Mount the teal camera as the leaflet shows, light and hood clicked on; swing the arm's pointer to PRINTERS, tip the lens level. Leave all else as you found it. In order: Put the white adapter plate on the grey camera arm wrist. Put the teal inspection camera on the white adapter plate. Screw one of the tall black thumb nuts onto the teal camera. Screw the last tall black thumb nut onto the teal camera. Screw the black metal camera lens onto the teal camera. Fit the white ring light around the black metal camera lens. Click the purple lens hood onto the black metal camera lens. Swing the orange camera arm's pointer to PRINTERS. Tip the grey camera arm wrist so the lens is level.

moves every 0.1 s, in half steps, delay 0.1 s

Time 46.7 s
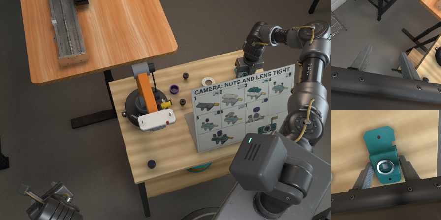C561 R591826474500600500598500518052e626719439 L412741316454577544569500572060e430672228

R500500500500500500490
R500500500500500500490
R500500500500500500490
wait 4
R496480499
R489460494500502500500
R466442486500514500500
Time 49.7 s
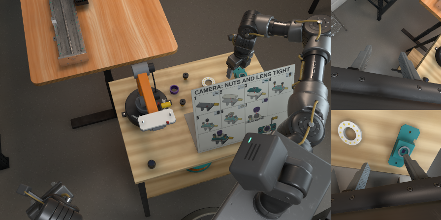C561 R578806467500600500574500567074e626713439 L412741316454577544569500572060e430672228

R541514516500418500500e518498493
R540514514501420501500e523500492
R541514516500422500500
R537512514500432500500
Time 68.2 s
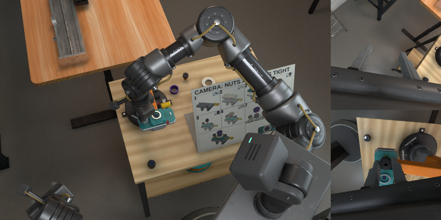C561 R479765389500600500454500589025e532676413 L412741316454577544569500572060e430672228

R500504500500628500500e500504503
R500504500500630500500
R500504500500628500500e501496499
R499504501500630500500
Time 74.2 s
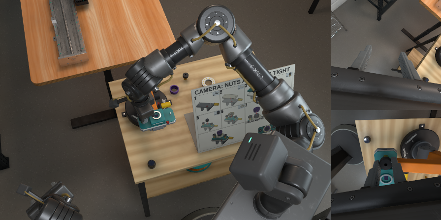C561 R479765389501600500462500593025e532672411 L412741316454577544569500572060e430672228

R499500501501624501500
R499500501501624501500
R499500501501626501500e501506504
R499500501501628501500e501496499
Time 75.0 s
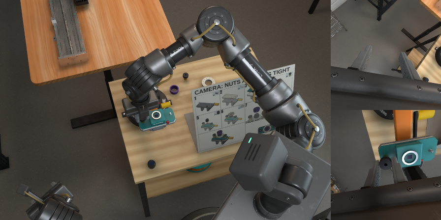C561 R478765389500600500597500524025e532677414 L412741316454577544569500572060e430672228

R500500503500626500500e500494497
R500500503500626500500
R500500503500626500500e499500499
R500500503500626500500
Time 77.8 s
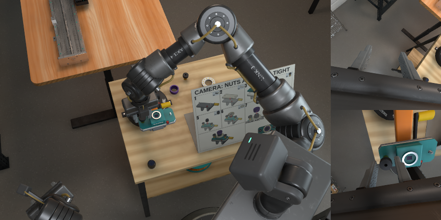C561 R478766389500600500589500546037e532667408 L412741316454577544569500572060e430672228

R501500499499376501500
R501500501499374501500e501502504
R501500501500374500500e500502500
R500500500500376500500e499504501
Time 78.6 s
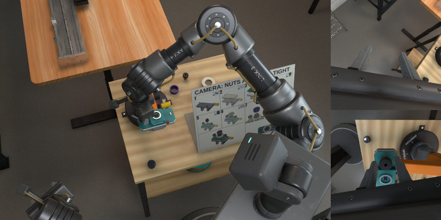C561 R478766389500600500441500581037e532666406 L412741316454577544569500572060e430672228

R500500500500374500500
R501500501500374500500e500502503
R501498501500380500500
R500500500500398500500
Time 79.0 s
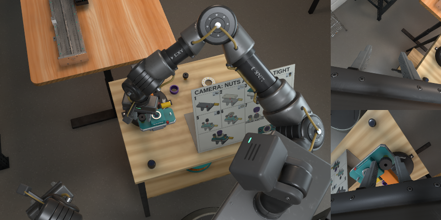C561 R478766389500600500400500508037e532666406 L412741316454577544569500572060e430672228

R500500500500422500463
R500500500500464500500
R500500500500508500500
R500500500500560500500
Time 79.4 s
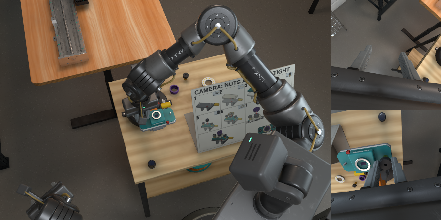C561 R478766389500600500406500466025e532664405 L412741316454577544569500572060e430672228

R500500500500598500500
R500500500500622500500
R500500500500626500500
R500500500500624500500
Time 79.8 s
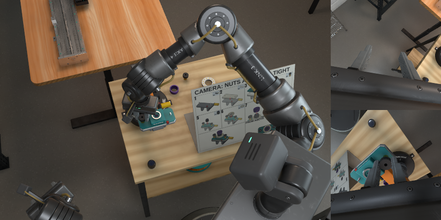C561 R479766389500600500405500532024e532667407 L412741316454577544569500572060e430672228

R500500500500624500500
R500500500500626500500e500520514
R500500500500626500500
R500500500500624500500
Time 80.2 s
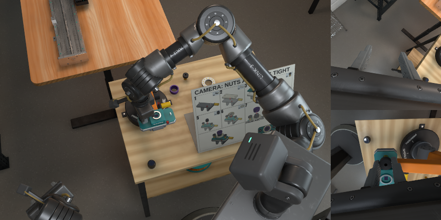C561 R479766389500600500462500592024e532672411 L412741316454577544569500572060e430672228

R500500500500626500500
R499500501500626500500
R499500501501624501500e501506504
R499500501501624501500e503496500
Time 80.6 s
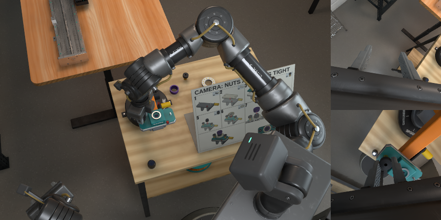C561 R479766389501600500546500589024e532677414 L412741316454577544569500572060e430672228

R499500501501626501500
R499500501500626500500e500498500
R500500503500626500500
R500500503500624500500e501492496
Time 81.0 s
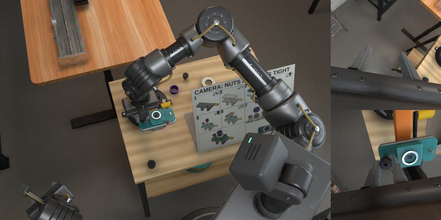C561 R478766389500600499597500523024e532677414 L412741316454577544569500572060e430672228

R500500503500626500500e501496499
R500500503501624501500
R500500503501626501500e499498499
R501500501500624500500
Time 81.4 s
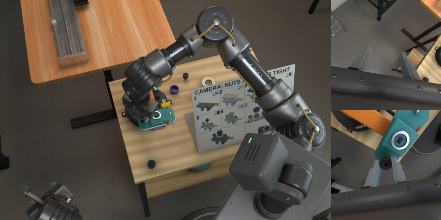C561 R478766389500600500581500441024e532678414 L412741316454577544569500572060e430672228

R501500501500624500500e500490494
R501500501500624500500
R501500501500622500500e499502499
R501500501500604500500
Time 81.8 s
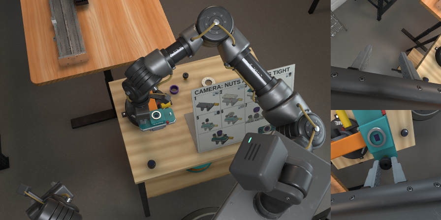C561 R478766389499600500509500400024e532677414 L412741316454577544569500572060e430672228

R501500501500580500500
R501500501500546500500
hold
hold
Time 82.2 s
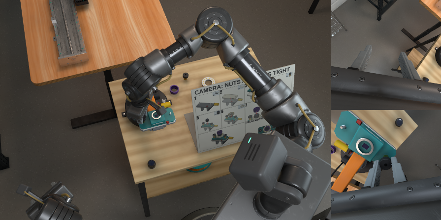C561 R478766389500600500462500407024e532679415 L412741316454577544569500572060e430672228

hold
R501500501500490500513
R501500501500474500500
R501500501500436500500
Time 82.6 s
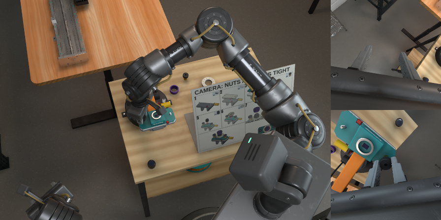C561 R478766389500600500465500406025e532679415 L412741316454577544569500572060e430672228

R501500499500400500500e501480490
R500500497500378500500
R500500497500376500500
R500500500500376500500e501476487
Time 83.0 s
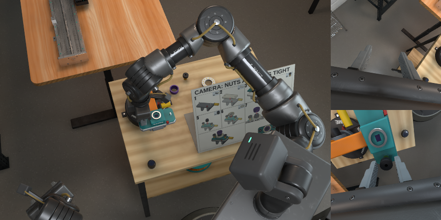C561 R478766389500600500531500405037e532676413 L412741316454577544569500572060e430672228

R501500501500374500500
R501498501500374500500
R500500500500374500500
R500498500500374500500e500474480
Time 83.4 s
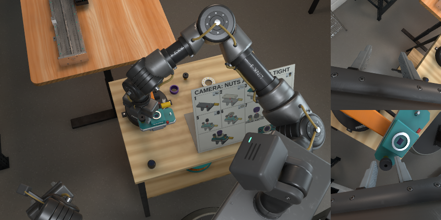C561 R479766389500600500592500462037e532672411 L412741316454577544569500572060e430672228

R500500500500376500500
R500498500500376500500
R501500499500374500500
R501500499500374500500e500490492
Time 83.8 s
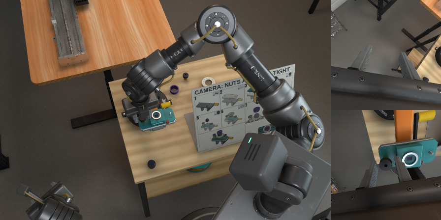C561 R478766389500600500589500546037e532668408 L412741316454577544569500572060e430672228

R500500500500376500500
R500500500500374500500e501500501
R500498500500374500500
R501500501500376500500e501504504
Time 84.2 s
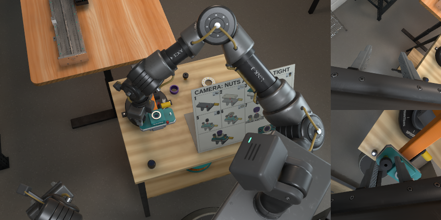C561 R478766389500600500523500597037e532666406 L412741316454577544569500572060e430672228

R500500500500374500500
R500500500500376500500e500506506
R500498500500374500500
R501500501499376499500e501504504
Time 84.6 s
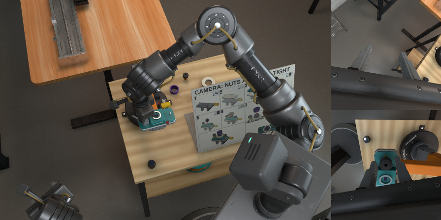C561 R478766389500600501441500581037e532666406 L412741316454577544569500572060e430672228

R500500500499374499500
R500500500500374500500e499502501
R500498500500378500500
R501500501500398500500
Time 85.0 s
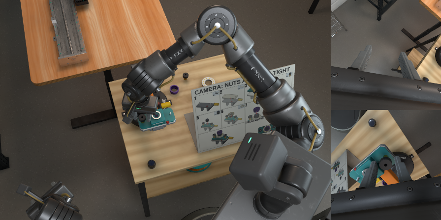C561 R478766389500600500400500508037e532666406 L412741316454577544569500572060e430672228

R500500500500422500463
R500500500500464500500
R500500500500506500500
R500500500500560500500
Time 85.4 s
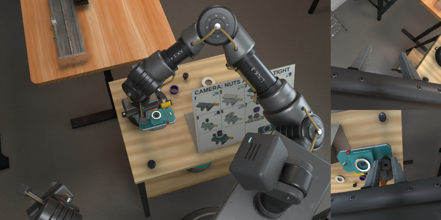C561 R478766389500600500406500465024e532664404 L412741316454577544569500572060e430672228

R500500500500600500500
R500500500500622500500
R500500500500624500500
R500500500500626500500
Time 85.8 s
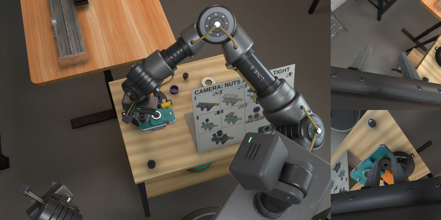C561 R478766389500600500405500531024e532667407 L412741316454577544569500572060e430672228

R500500500500624500500
R500500500500626500500e500520514
R500500500500626500500
R500500500501626501500
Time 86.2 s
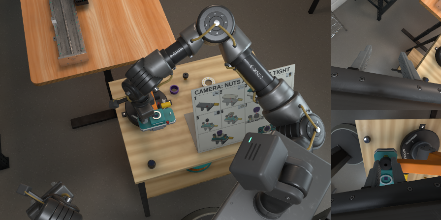C561 R479766389501600500462500592023e532672411 L412741316454577544569500572060e430672228

R500500500501624501500
R499500501501624501500
R499500501501626501500e501506504
R499500501501624501500e501498499
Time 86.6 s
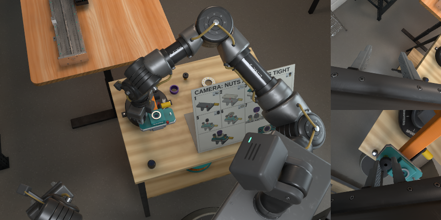C561 R479766389500600499545500589023e532677414 L412741316454577544569500572060e430672228

R499500501501626501500
R499500501501626501500e500498500
R500500503500626500500
R500500503500624500500e500490494
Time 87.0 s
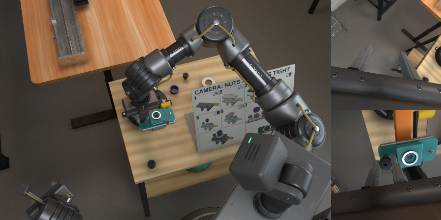C561 R478766389500600499597500523023e532678414 L412741316454577544569500572060e430672228

R500500503500624500500
R500500503500624500500e499500499
R500500503500624500500e499496496
R501500501501624499500
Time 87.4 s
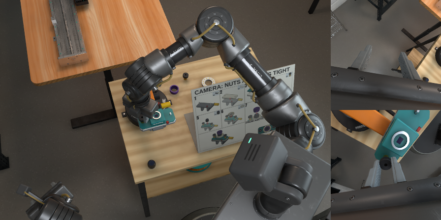C561 R478766389499600500581500441023e532678414 L412741316454577544569500572060e430672228

R501500501501626499500e499494496
R501500501500626500500e500494497
R501500501500622500500
R501500501500604500500
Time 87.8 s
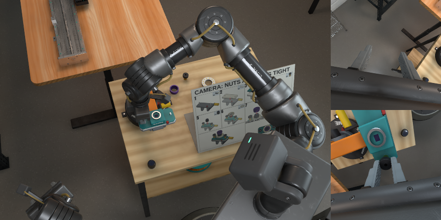C561 R478766389500600500508500400023e532677414 L412741316454577544569500572060e430672228

R501500501500580500500
R501500501500546500500
hold
hold
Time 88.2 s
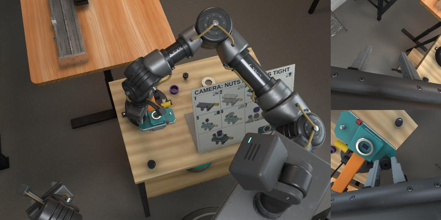C561 R478766389500600500462500408023e531680415 L412741316454577544569500572060e430672228

hold
R501500501500490500514
R501500501500474500500
R501500501500436500500e500484492
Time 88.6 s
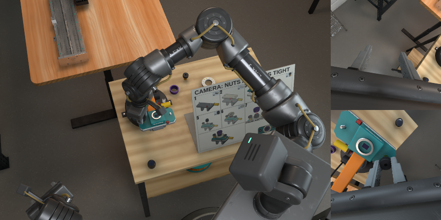C561 R478766389500600500465500406024e531680415 L412741316454577544569500572060e430672228

R500500500500400500500
R501500499500380500500
R501500499500376500500e501476487
R500500500500374500500
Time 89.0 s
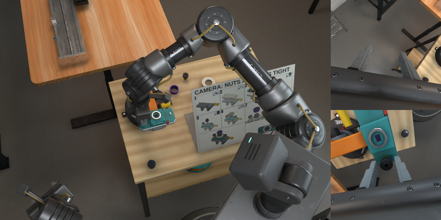C561 R478766389500600500532500405037e532677414 L412741316454577544569500572060e430672228

R500500500500376500500
R500500500500374500500e501476484
R500500500500376500500
R500498500500374500500
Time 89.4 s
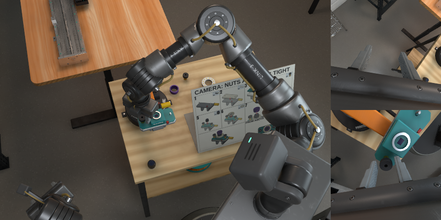C561 R478766390500600500592500462037e532672411 L412741316454577544569500572060e430672228

R501498499500374500500
R500498500500374500500e500474480
R500500500500376500500
R500500500500376500500e500490492
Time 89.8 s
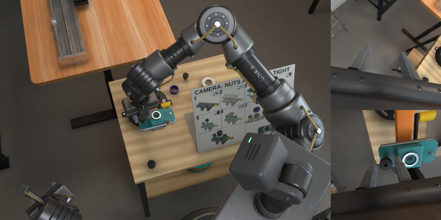C561 R478766389500600500589500546037e532668408 L412741316454577544569500572060e430672228

R501500499500376500500
R501500501500376500500e501504504
R501500501500374500500
R500500500500376500500e500506506
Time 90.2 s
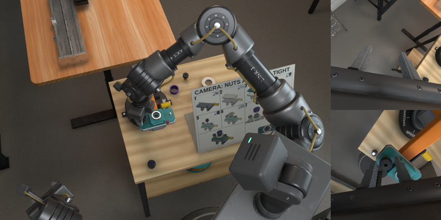C561 R478766389500600500523500597037e532666406 L412741316454577544569500572060e430672228

R500500500500374500500
R500500500500376500500e500504503
R500500500499376499500
R501500501499376499500e500504503
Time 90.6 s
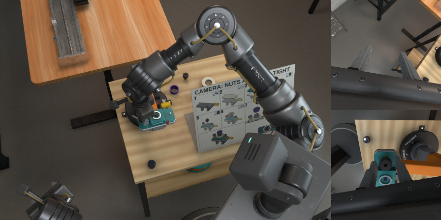C561 R478766389500600500441500581037e532666406 L412741316454577544569500572060e430672228

R500498500500374500500
R500500500500374500500e500502503
R500500500500380500500
R500500500500396500500
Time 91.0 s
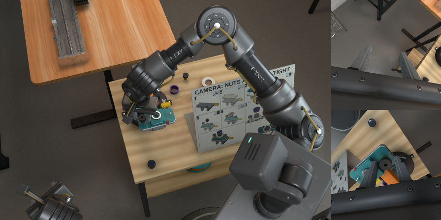C561 R478766389500600500400500508037e532666406 L412741316454577544569500572060e430672228

R501500501500422500463
R501498499500464500500
R501498499500506500500
R501500499500560500500
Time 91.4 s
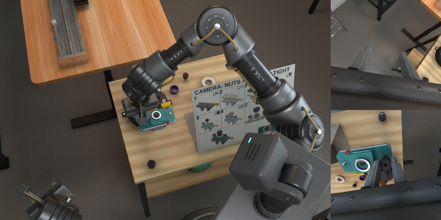C561 R478766389500600501406500466024e532665405 L412741316454577544569500572060e430672228

R501500499500600500500
R500500500500620500500
R500500500500624500500
R500500500500626500500
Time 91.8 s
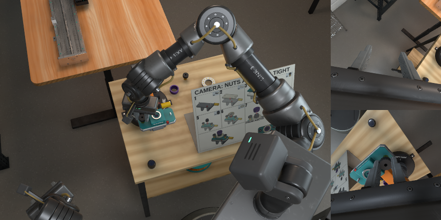C561 R479766389500600501405500531023e532668407 L412741316454577544569500572060e430672228

R500500500500626500500
R500500500500626500500e501520516
R500500500501626501500
R500500500501624501500
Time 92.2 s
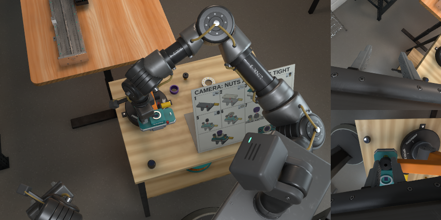C561 R479766389501600500461500592023e532673411 L412741316454577544569500572060e430672228

R499500501501626501500
R499500501501624501500
R499500501501626501500e501506504
R499500501501624501500e501496499
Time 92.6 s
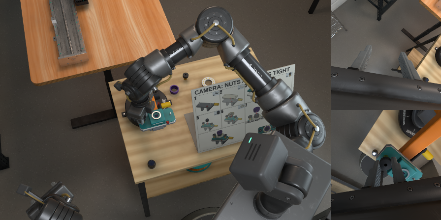C561 R479766389500600499545500589023e532678414 L412741316454577544569500572060e430672228

R499500501501626501500
R499500501501626501500e500498500
R500500503501626501500
R500500503501626501500e501490496
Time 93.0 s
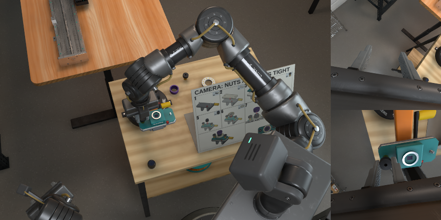C561 R478766389500600499597500524023e532678414 L412741316454577544569500572060e430672228

R500500503500624500500e501492496
R500500503500626500500
R500500503500628500500e499500499
R500500503500628500500
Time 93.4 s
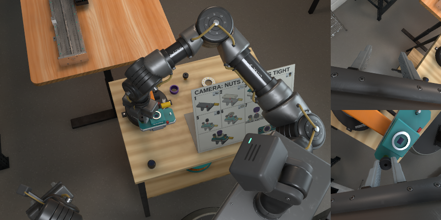C561 R478766389500600500582500443023e532678414 L412741316454577544569500572060e430672228

R503500503501624499500e500490494
R501500501501608499500
R501500501500584500500e500496497
R500500500500550500500
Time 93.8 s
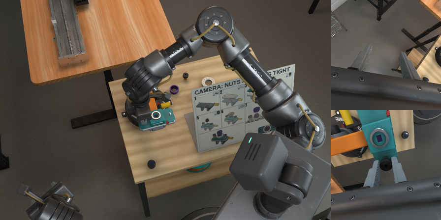C561 R478766389500600500519500402026e531677414 L412741316454577544569500572060e430672228

hold
hold
hold
R499500501501526501500
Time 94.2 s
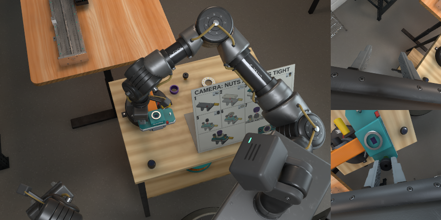C561 R479766389500600500505500400024e532677414 L412741316454577544569500572060e430672228

R499500501501550501500
R500500500500558500500
R501500501500550500500
R501500501500532500500
